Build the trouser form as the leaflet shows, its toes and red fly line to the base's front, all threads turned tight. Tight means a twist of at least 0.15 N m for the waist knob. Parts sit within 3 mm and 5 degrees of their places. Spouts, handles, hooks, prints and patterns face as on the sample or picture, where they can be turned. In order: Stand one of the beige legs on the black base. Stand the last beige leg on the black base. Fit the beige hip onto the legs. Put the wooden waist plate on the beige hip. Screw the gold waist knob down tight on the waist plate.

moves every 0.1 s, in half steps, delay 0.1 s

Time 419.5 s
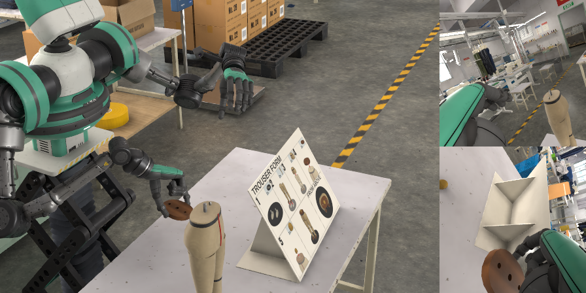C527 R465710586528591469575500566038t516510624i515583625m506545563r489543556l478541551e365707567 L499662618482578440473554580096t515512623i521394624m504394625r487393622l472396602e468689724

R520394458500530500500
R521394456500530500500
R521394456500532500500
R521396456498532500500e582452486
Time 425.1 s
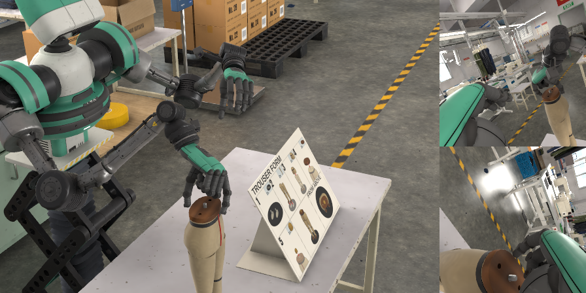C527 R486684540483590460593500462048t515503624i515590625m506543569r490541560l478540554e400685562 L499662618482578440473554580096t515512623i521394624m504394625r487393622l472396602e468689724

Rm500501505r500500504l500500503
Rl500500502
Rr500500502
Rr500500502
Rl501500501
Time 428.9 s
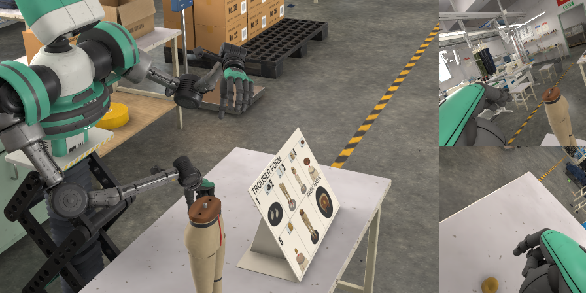C527 R473759651500600500529500596053t515500624i515593625m506544574r490540566l479539559e394709591 L499662618482578440473554580096t515512623i521394624m504394625r487393622l472396602e468689724

hold
hold
hold
R500502500500506500500t500503500i500497500
R500506498500514500500t500508500i500491500
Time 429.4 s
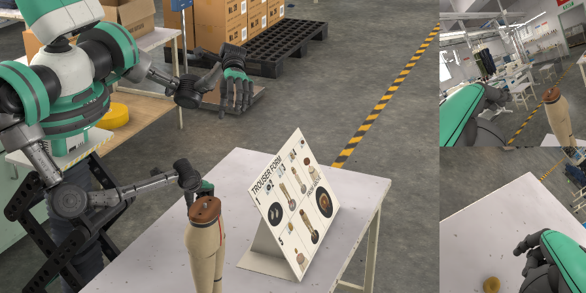C527 R473759651500600500529500596053t515500624i515593625m506544574r490540566l479539559e393709591 L499662618482578440473554579096t515512623i521394624m504394625r487393622l472396602e468689724

R500512496500524500500t500512500i500488500
R501520494500528500500t500512500i500488500
R500540496500522500500t500511500i500495500
R500560498500514500500t500503500i500495500
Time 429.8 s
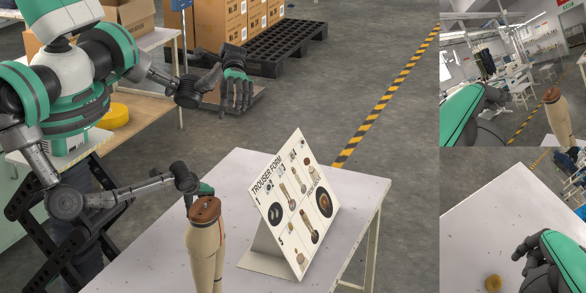C527 R473762650500600501545500589034t515513624i515580625m506544574r490540566l479539559e389712592 L499662618482578440473554580096t515512623i521394624m504394625r487393622l472396602e468689724

R500558500t500502500i500496500
R500542502t500502500
R500520502i500497500
Rt501508499i501492499m500500498r500500498l500500499
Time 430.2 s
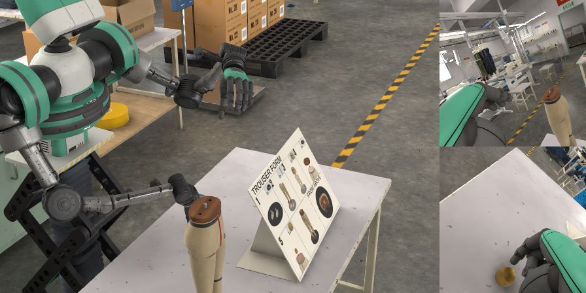C527 R473773650500600501548500588028t515517624i515576625m506544574r490540566l479539559e389713594 L499662618482578440473554580096t515512623i521394624m504394625r487393622l472396602e468689724

Rt500501500i500499500m500500501r501500500l500500501
Ri500502500m500500501r500500501l500500501
Rt499501500i499499500m500500501
Rt500504500i500496500
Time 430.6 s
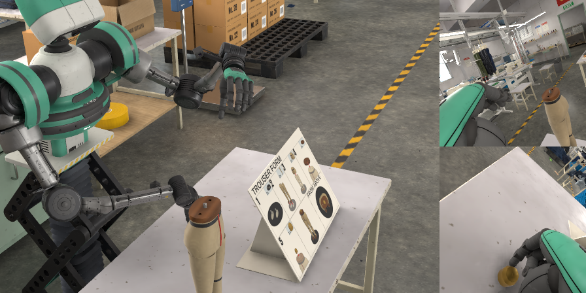C527 R473773650500600501548500588024t515519624i515574625m506544574r490540566l478539560e388713594 L499662618482578440473554580096t515512623i521394624m504394625r487393622l472396602e468689724

Rt500505500i500496500
Rt500504500i500496500
Rt500504500i500496500
Rt500504500i500496500
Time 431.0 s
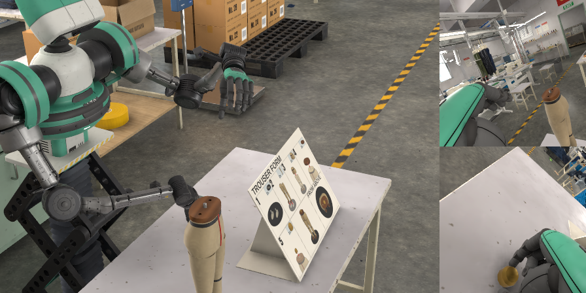C527 R473773650500600500548500588017t515524624i515570625m506543574r490540566l478539560e388713594 L499662619482578440473554579096t515512623i521394624m504394625r487393622l472396602e468689724

Rt500504500i500496500
Rt500504500i500495500
Rt500502499i500497499l501500499
Rt501508498i501492498m500500498r500500498l501500498
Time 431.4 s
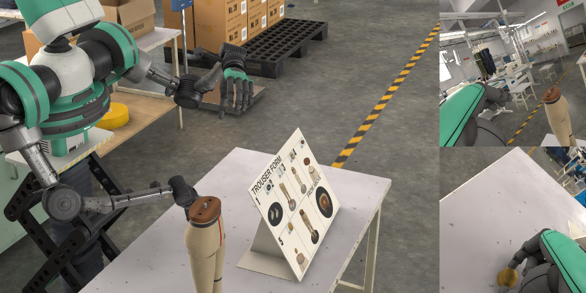C527 R473773650500600500548500588013t515527625i515567626m506543574r490540566l478539560e388713594 L499662618482578440473554580096t515512623i521394624m504394625r487393622l472396602e468689724

Rt501513496i502487496m500500497r500500497l501500497
R500500500t501514496m500500497
Rt501514496i502487496m500500497r500500497l501500497
Rm500500497r500500497
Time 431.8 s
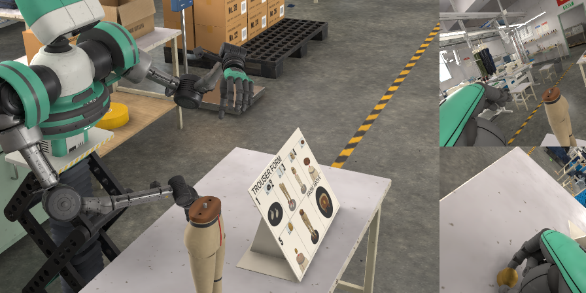C527 R473773650500600500548500588011t515528624i516566625m506544571r490540563l479539557e388713594 L499662618482578440473554580096t515512623i521394624m504394625r487393622l472396602e468689724

Rm500500497l500500498
Rm500500497r500500497l500500498
hold
R500496500m500500497r500501497l500501498 L500500498
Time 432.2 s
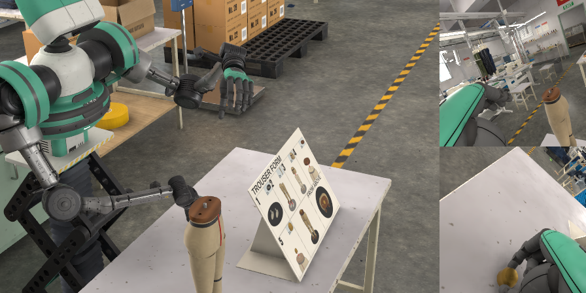C527 R473773650500600500548500588011t516528624i516566625m506544567r490540560l479539554e388713594 L499662618482578440473554579096t515512623i521394624m504394625r487393622l472396602e468689724

R500476500 L499506490499496506500
R500452496500502500500m500500497r500501498l500501498 L498512480501492512500
R501426486500504500500 L497522466502488520500
R503410470500508500500 L497528453501484526500
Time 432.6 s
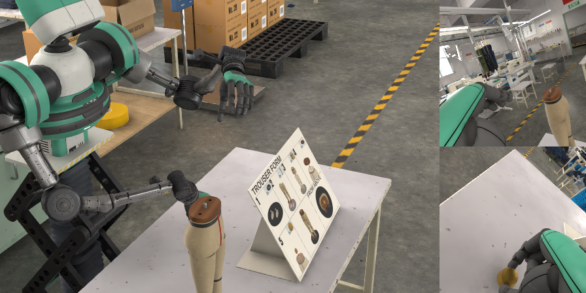C527 R473765649500600500549500587011t516528624i516566625m506544564r490541557l478541552e388712592 L499665615479577440465552578096t515512623i521394624m504394625r487393622l472396602e468690722

R505408448500514500500m500501499r500501499l500501499 L497532447501480530500
R505414432500520500500 L497532445501480530500
R506418422500522502500 L497532447501480530500
R508418420500524502500t501513497r499501499 L497534447501480530500
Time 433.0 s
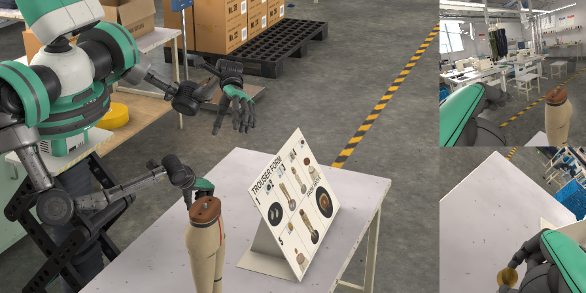C527 R474747637500600500560499580012t516528624i516566625m506545563r490542556l478542551e386710583 L498671604471572437445541572096t515512623i521394624m504394625r487393622l472396602e467693716

R508418420500524500500 L497534447501480532500
R506420422500524500500 L497534447499480532500
R508418422500522502500 L495536447499480530500
R508418422500522502500 L495536447497478530500
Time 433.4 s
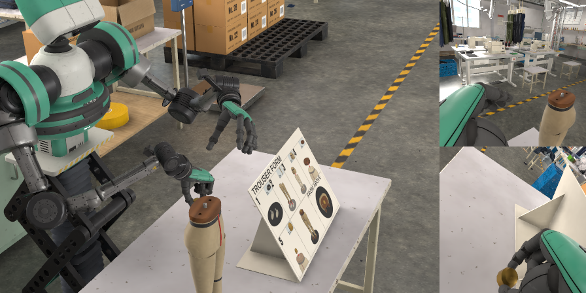C527 R476730621500600500573499569012t516528624i516565625m506545563r490542556l478542551e385707576 L497678593465565432427526563096t515512623i521394624m504394625r487393622l472396602e465696707

R508418422500522500500 L495536447495478530500
R506420422500522500500 L495536447491480529500
R508420422498522500500 L495534447489480527500
R508420422498524502500 L495536449487478527500e469522467
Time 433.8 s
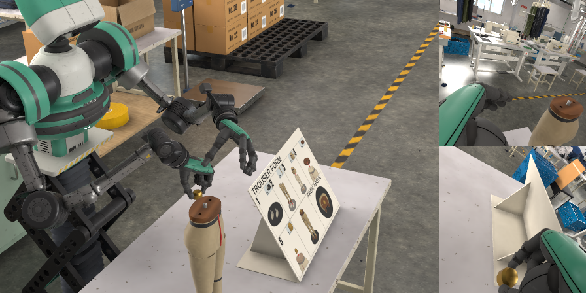C527 R477713605501600500583499556012t516528624i516565625m506545563r490542556l478542551e386702569 L496685581463553424415513551096t515512623i521394624m504394625r487393622l472396602e459701699

R508418422500524502500 L495534453485478527500e476516476
R508418420500524500500 L494532457486482523500e482512482
R513410415500524498500 L493536469490486517500t491507498e485510488
R515400409500526498500 L490536481493490511500t484516495e484512496
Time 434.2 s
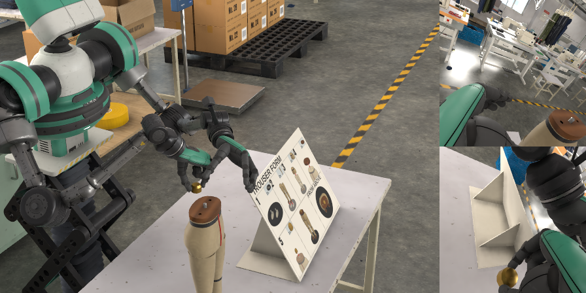C527 R479697589502600499591499542012t516528624i516565625m506545563r490542556l478542550e389696563 L496691572465541416408501538090t519499627i521394624m504394625r487393622l472396602e456703694

R512414417502524502500 L491510491t491519494
R510420421502522502500 Lt497509497
R510420417502524500500 Lt500505498
R511426415502524502500t501516496r500501500 Lt503502500
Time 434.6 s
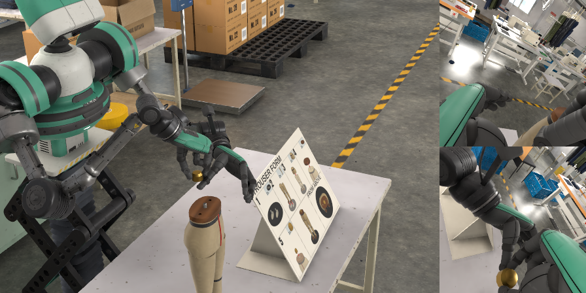C527 R481680572501600500597499526012t516527624i516564625m506545563r489542556l478542551e394686558 L495692570467538414407500536096t512515622i521394624m504394625r487393622l472396602e455704694

R509442408500528502500 Lt503498501
R510460401498530500500 L500500500500500500500
R508480396498532500500 L500500500
R508490400498530500500
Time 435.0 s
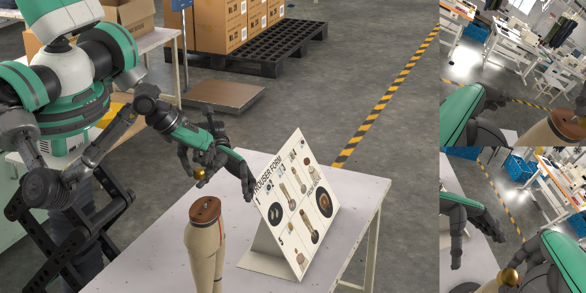C527 R483671552500600500600500506012t516528624i516565625m506545563r490543556l478542551e396678554 L495692570467537413407500536096t515513623i521394624m504394625r487393622l472396602e454704694

R508494420500524500500
R506494444498516498500
R503496472498510498500
L500498502
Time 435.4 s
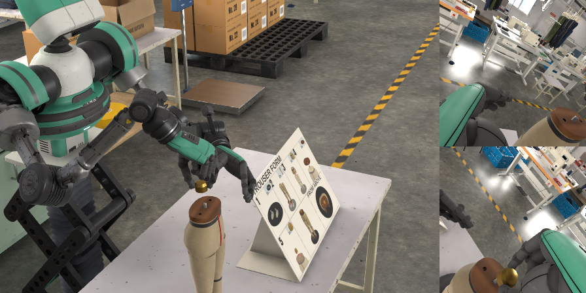C527 R484670539501600500600499493012t516528624i516565625m506545563r490543556l478542551e395675552 L495692570467538413407500536096t515513623i521394624m504394625r487393622l472396602e454704694

R500500502500500500500
R500500502
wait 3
L500498500
L500498498
hold
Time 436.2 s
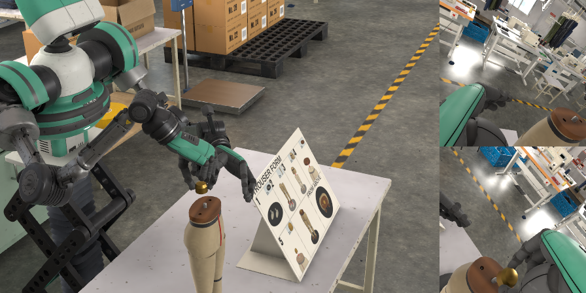C527 R484671540501600500600499493012t516528624i516565625m506545563r490543556l478542551e395675552 L495692570467538413407500536096t515513623i521394624m504394625r487393622l472396602e455704694

hold
L500500500
hold
R502504500 L497500492
R504516500498500502500 L490504477e511488489
R506526501498500504500 L483508454e518478480
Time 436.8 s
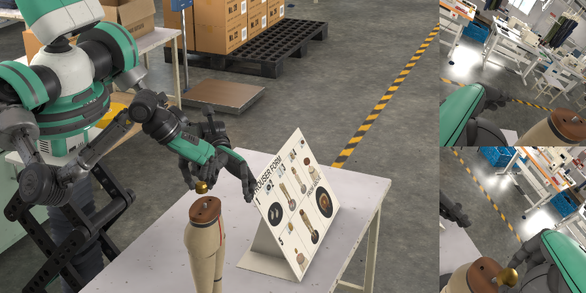C527 R484671540501600500600499493012t516528624i516565625m506545563r490543556l478542551e395675552 L495692569467537413407500536096t515513623i521394624m504394625r487393622l472396602e455703692

R506530501498500504500 L478514437e518474466
R506522501 L475514427500502500500
R502510500 L475514429t500499500
R500500500 L474510435
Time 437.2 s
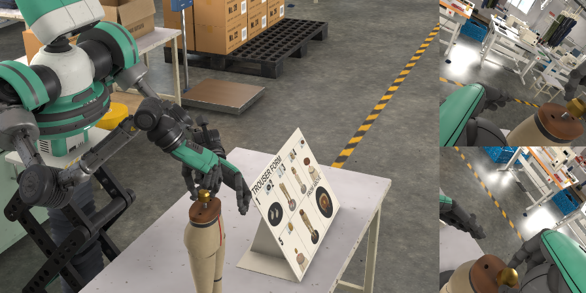C527 R486677540499600498600501493012t516528624i516565625m506545563r490543556l478542551e395677553 L491695556466537414407500537096t515513623i521394624m504394625r487393622l472396602e456699683

L476508443e487484450
L479506450500500500500e500478460
L484504458e507476471
L491504473e506482481
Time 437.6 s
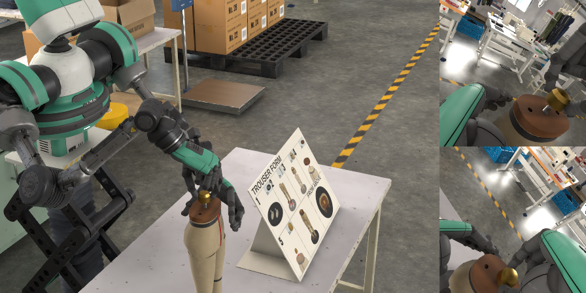C527 R485677540499600498600501493012t516528624i516565625m506545563r490543556l478542551e395677553 L486697544466538414407500537096t515512623i521394624m504394625r487393622l472396602e456695674

L495500487
hold
hold
L500498502
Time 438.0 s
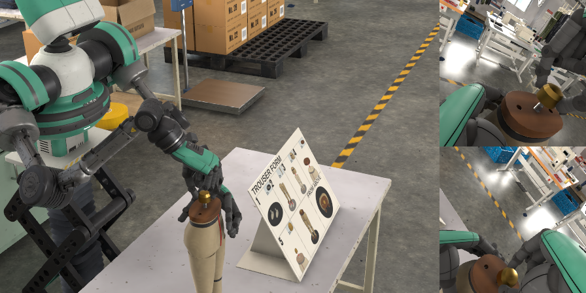C527 R485677540499600498600501493012t516528624i516565625m506545563r490543556l478542551e395677553 L485697542466538414407500537096t515512623i521394624m504394625r487393622l472396602e456694673

hold
hold
Lt500498501m500501500r500501500
Lt500489502i500505501m500505500r500505500l500503502
Lt500490501
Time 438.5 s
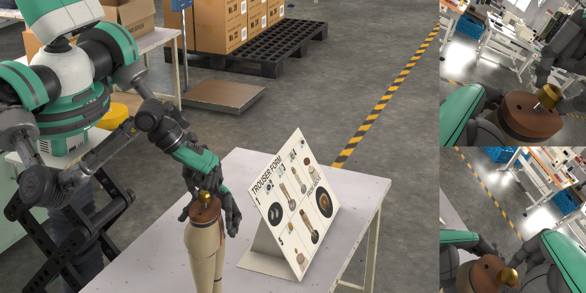C527 R485677540499600498600501493012t516528624i516565625m506545563r490543556l478542551e395677553 L485697542466538414407500537096t515509624i521396625m504395625r488395622l472396603e456694673

Li500505501m500505500r500505500l500503502
Lt500496500i500506500m500505500r500505500l500504502
Lt500494500m500505500r500505500
Lt500494500i500504500m500505500r500505500l500503501
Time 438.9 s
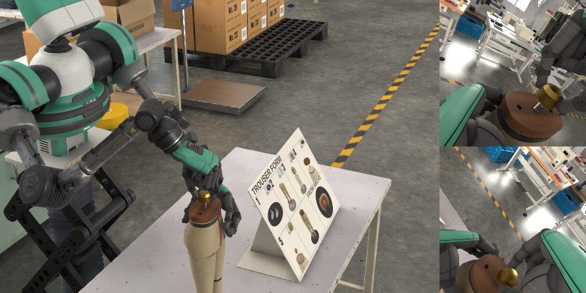C527 R485677540499600498600501493012t516528624i516565625m506545563r490543556l478542551e395677553 L485697542466538414407500537081t515500624i521404625m504402625r488402622l472401605e456694673

Lt500495500i500505500m500505500r500505500l500501501
Lt500501500i500505500m500505500r500505500
Li500504500m500505500r500505500l500504502
Lt500501500i500505500m500505500r500505500l500501500
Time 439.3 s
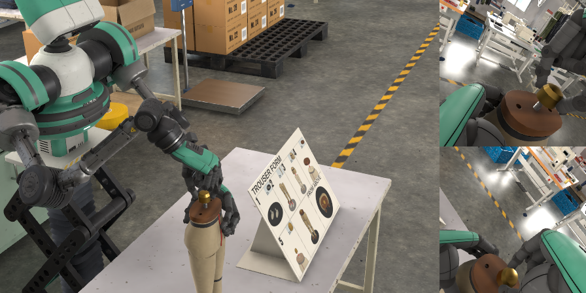C527 R485677540499600498600501493012t516528624i516565625m506545563r490543556l478542551e395677553 L485697542466538414407500537075t515499624i521409625m504409625r488409622l472404607e456694673

Li500505500m500505500r500505500l500502501
Li500505500m500505500r500505500l500503501
Lt500491501i500502500m500501500r500505500l501509503
Lt501478500i500507500m500502500r500502500
Lt502466498i500512500m500505500r500503500
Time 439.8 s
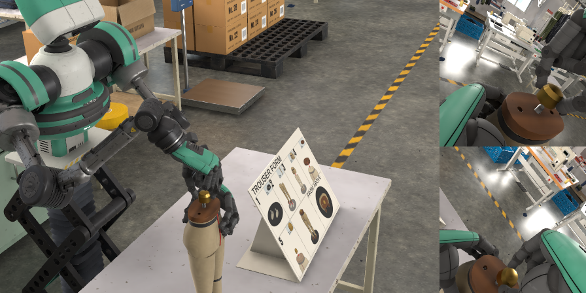C527 R485677540499600498600501493012t516528624i516565625m506545563r490543556l478542551e395677553 L485697542466538414407500537072t515499624i521413625m504412625r488413622l473410609e456694673

Lt501466497i500515500m500508499r500504500
Li499517499m500510499l500502500
hold
hold
L500510500497504494500t500468496e511494507
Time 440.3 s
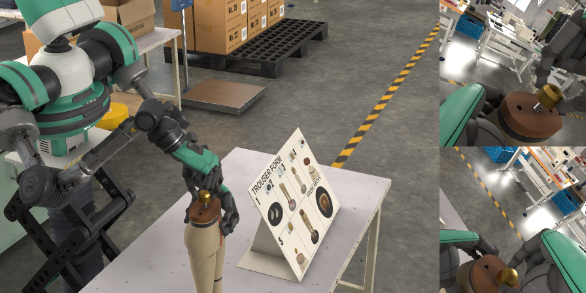C527 R485677540499600498600501493012t516528624i516565625m506545563r490543556l478542551e395677553 L485697542466538414407500537069t516496625i521413625m504411625r487411622l473414609e456694673

L500520500495506487500e521490512
L502520502497506490500e515492510
Lt494468496i500518499r501505500e506498505
L502516498502500498500t491469496
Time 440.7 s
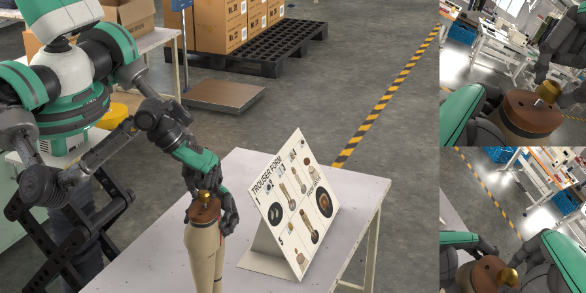C527 R485676540499600498600501493012t516528624i516565625m506545563r490543556l478542551e395677553 L485698542465537414409507540069t522495625i521412625m504411625r488413621l473415609e459692675

hold
Lt489469496
hold
L502516500504500502500t487469496
L502518500504500504500
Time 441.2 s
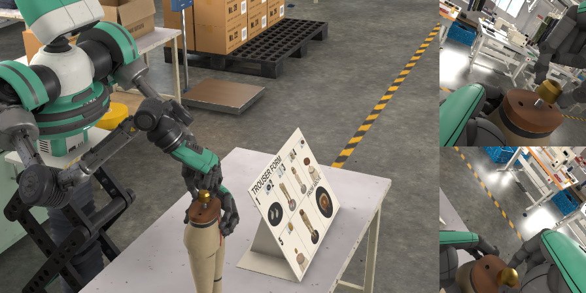C527 R485676540499600498600501493012t516528624i516565625m506545563r490543556l478542551e395677553 L485698542465537414409506540069t521495625i522412625m504411625r488413622l473415609e459692675

L502520500
Lt487468495m501510499
hold
Lt486468495
L502520500504500500500
L502520500504500502500t485468495
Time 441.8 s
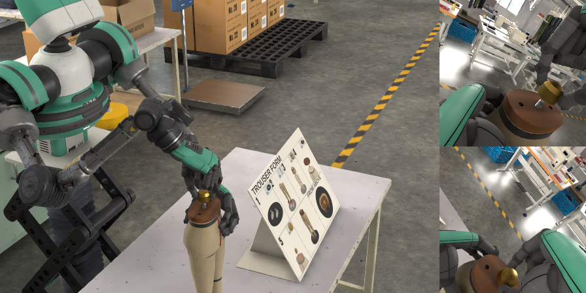C527 R485676540499600498600501493012t516528624i516565625m506545563r490543556l478542551e395677553 L485698542464536414409505540069t520496625i522412625m505411625r488412621l473415609e459691675

L502520500506500505500
hold
hold
R502504496 Lt486468495i499517499r501505500
